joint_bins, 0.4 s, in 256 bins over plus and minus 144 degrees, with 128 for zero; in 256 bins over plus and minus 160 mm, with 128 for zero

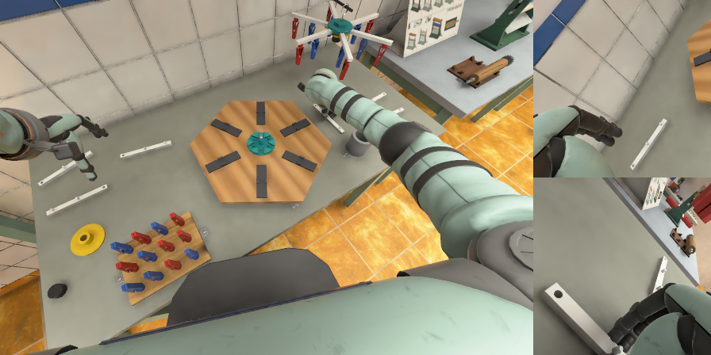R joints 57 32 -45 48 49 -96 123, 622 -352 13, 0 0 -100, 37 -93 0, 10, tips 12 27 104, 17 49 105, 3 50 105. L joints 48 85 -34 142 90 -96 99, 396 254 250, 0 0 -100, -100 0 0, 81, tips 13 10 103, 18 -89 104, 3 -90 105. Torso joints 279. Base. Camera 107 -13 588, 47 -11 -88, -19 -98 2

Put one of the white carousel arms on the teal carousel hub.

127 130 129 132 129 127 127 0 128 128 128 128 128 128 128 128 128 128 128 128 128 128 128 128 255 128 128 128 128 128 128 128 128 128 128 128 128 128
